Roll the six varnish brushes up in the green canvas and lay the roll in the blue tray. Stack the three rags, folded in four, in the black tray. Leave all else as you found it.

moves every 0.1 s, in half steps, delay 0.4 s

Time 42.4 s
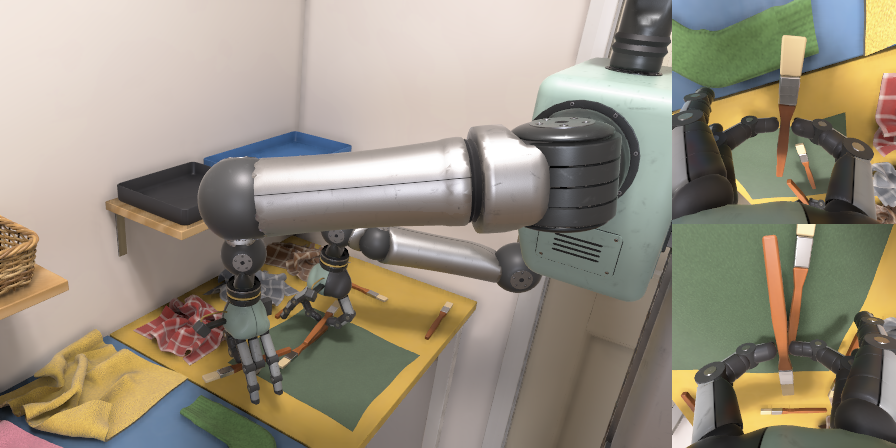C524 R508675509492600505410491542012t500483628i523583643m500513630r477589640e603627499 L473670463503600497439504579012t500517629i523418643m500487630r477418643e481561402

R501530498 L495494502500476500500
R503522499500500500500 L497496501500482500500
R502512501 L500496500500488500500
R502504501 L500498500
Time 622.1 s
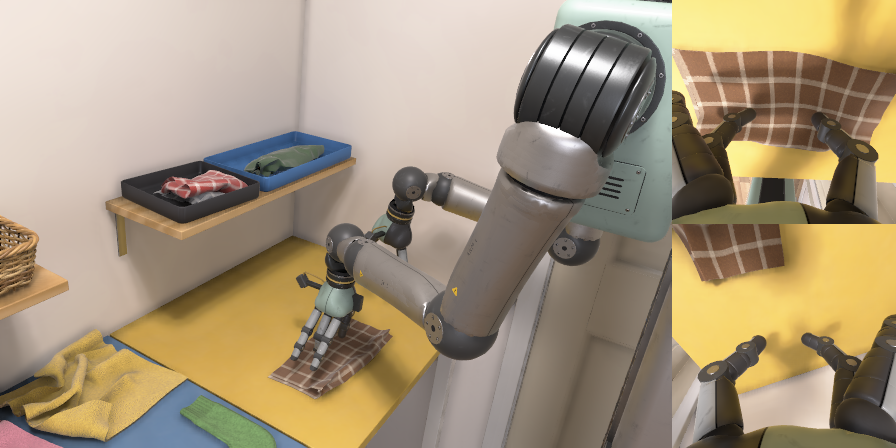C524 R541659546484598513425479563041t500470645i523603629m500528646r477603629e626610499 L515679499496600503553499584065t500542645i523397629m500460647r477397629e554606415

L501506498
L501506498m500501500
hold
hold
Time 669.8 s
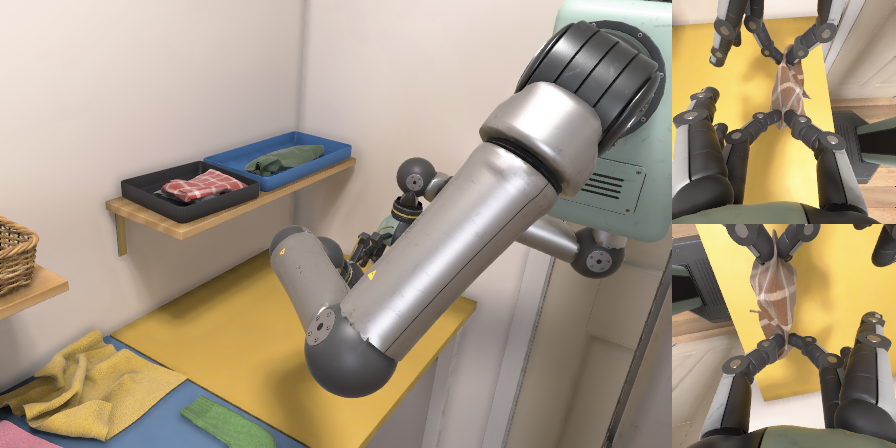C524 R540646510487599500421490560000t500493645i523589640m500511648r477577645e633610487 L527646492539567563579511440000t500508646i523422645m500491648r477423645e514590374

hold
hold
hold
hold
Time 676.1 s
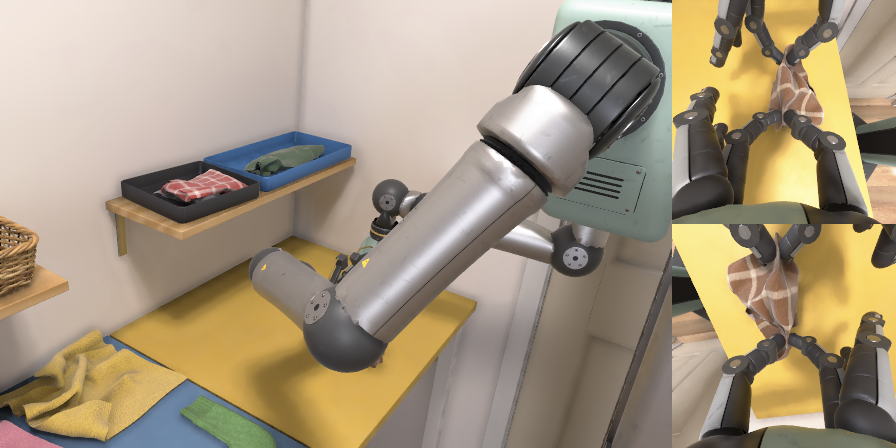C524 R533662516493600494420498561000t500493646i523589640m500511648r477577645e620609488 L519662497544566560580502440000t500508646i523422645m500491648r477423645e512591389

R476518519 L477518517
R477516517 L480518517
R480516517 L480516517
R483516516 L483516516
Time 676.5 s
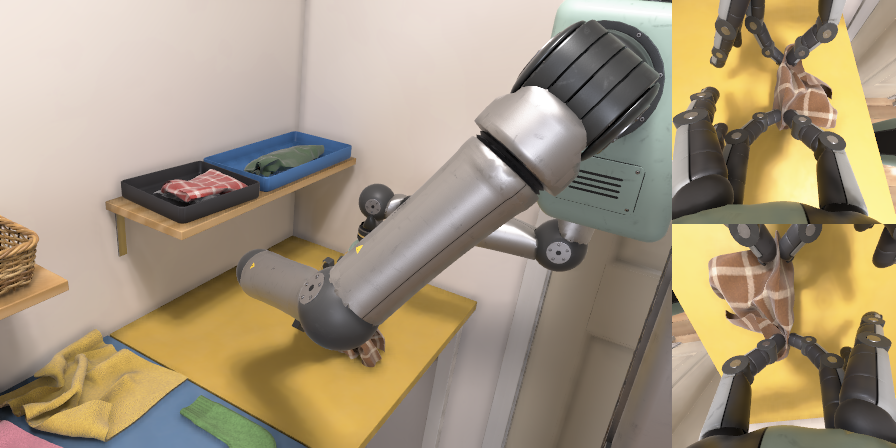C524 R527667520494600494420499561000t500493645i523589640m500511648r477577645e614608491 L514667502545567560580500439000t500508646i523422645m500491648r477423645e510590398

R483514516 L481514515
R485514512 L485516512
R487512511 L487512511
R491508509 L491508509
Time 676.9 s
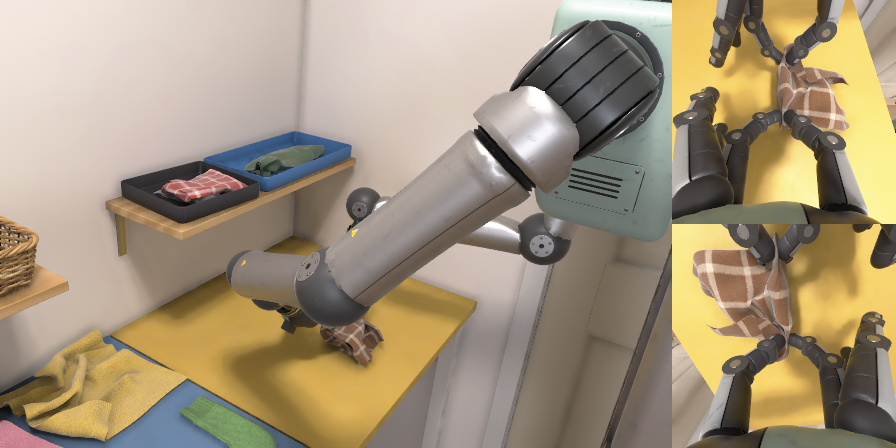C524 R522671524495600493420500561000t500493645i523589640m500511648r477577645e608607494 L508671506545567560580500439000t500508646i523422645m500491648r477423645e509588407

R493504505 L495504504
R499502502 L499500502
hold
hold
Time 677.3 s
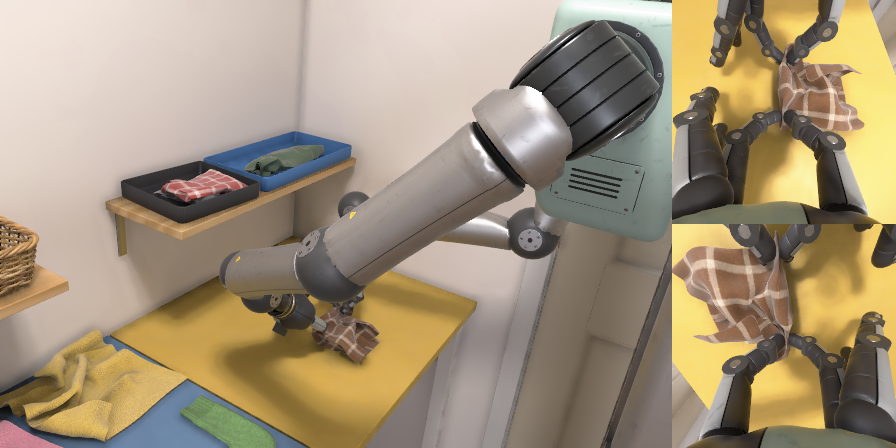C524 R518674527495600493420500561000t500493645i523589640m500511648r477577645e604606497 L505674509545567560580500439000t500508646i523422645m500491648r477423645e509585415

hold
hold
hold
hold
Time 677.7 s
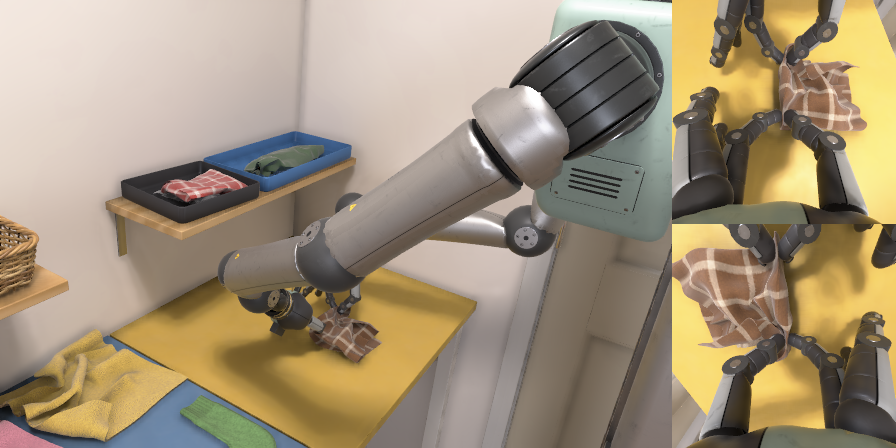C524 R518675527495600493420500561000t500493645i523589640m500511648r477577645e604606497 L504675509545567560580501440000t500508646i523422645m500491648r477423645e509585417

L504498497
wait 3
Rt500519489i500501499m500468481r500503499
Rt500503496i500504497m500486492r500512494
Rt500484499i500508494m500509497r500518489
Rt500478500i500510493m500518499r500520487
Rt500476500m500521500
Rt500485500i500504497m500515501r500509493
Rt500494500i500505495m500505500
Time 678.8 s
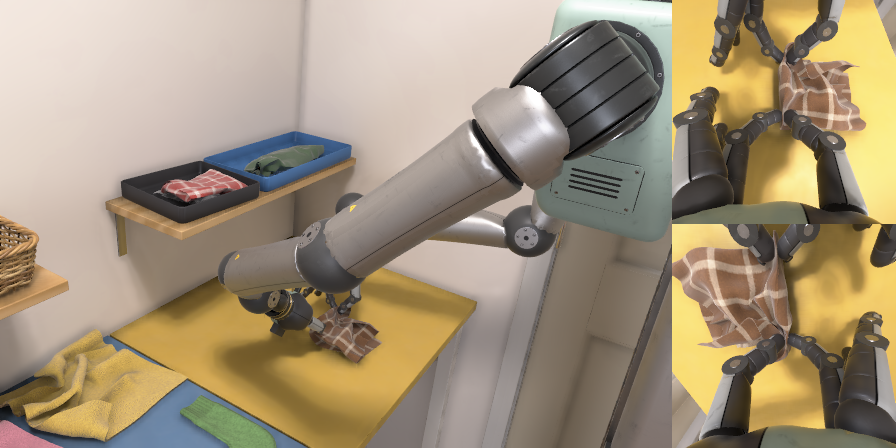C524 R518675527495600493420500561001t500491645i523589640m500510647r477584642e604606497 L504675509545567560580501440000t500508646i523422645m500491648r477423645e509585416

Ri500506495r500502498
Ri500504496
hold
R503496499i500504497
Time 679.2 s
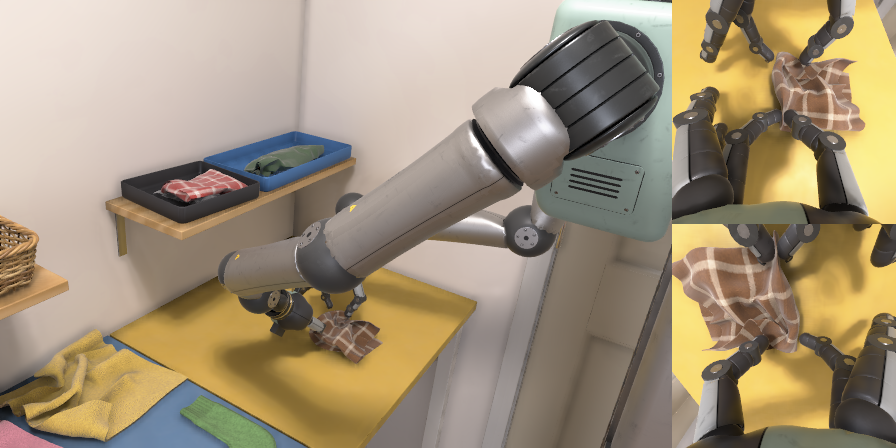C524 R518675527495600493420500561039t500471645i523597634m500528647r477600631e604606497 L504675509545567560580501440000t500508646i523422645m500491648r477423645e509585416

R503494499
R504488502
R505482503
R506476506
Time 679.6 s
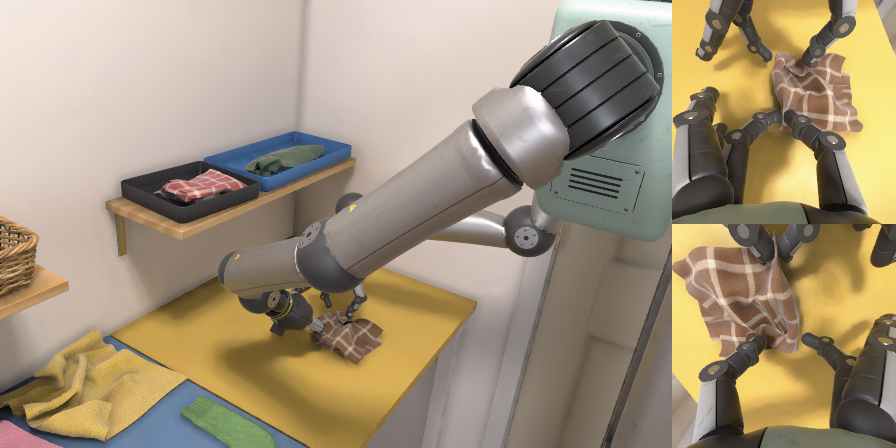C524 R518675527495600493420500561041t500470645i523599633m500528647r477602629e604606497 L504675509545567560580501440000t500508646i523422645m500491648r477423645e509585416

R508472506
R508472506
R506474506
R504478505
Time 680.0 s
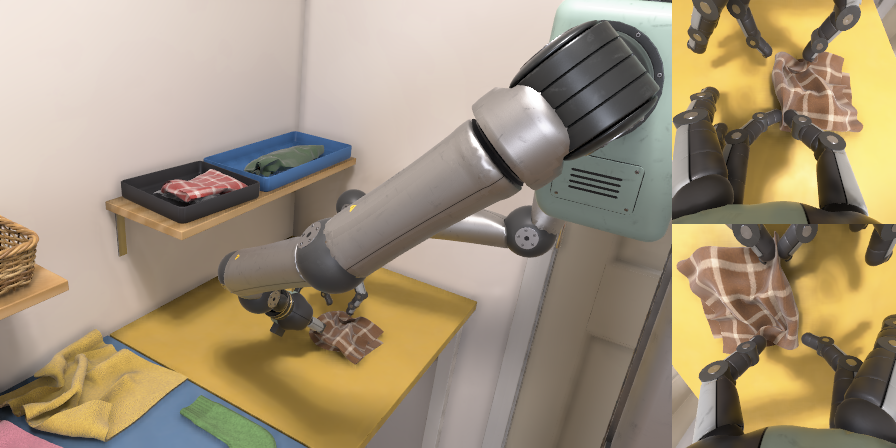C524 R518672528495600493420500561041t500470645i523603629m500528647r477602629e604606497 L504675509545567560580501440000t500508646i523422645m500491648r477423645e509585416

R504484502
R504490502
R503496499
R503498499
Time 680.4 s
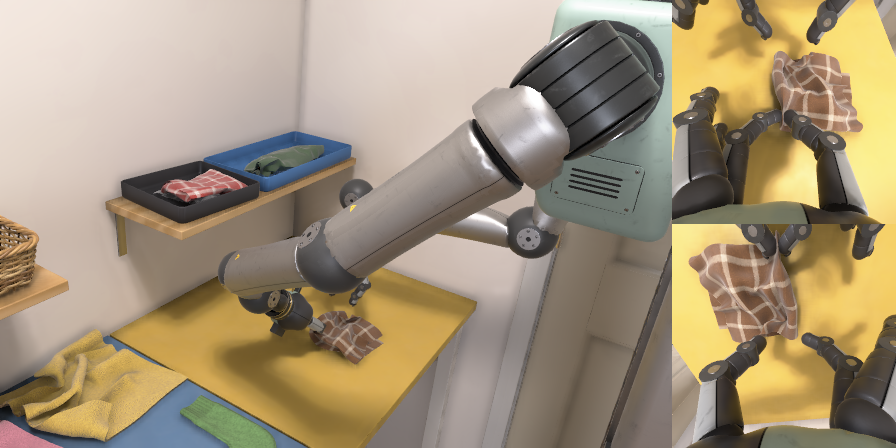C524 R519666529495600493420500561041t500470645i523603629m500528647r477602629e605606496 L504675509545567560580501440000t500508646i523422645m500491648r477423645e509585416

hold
hold
hold
hold
hold
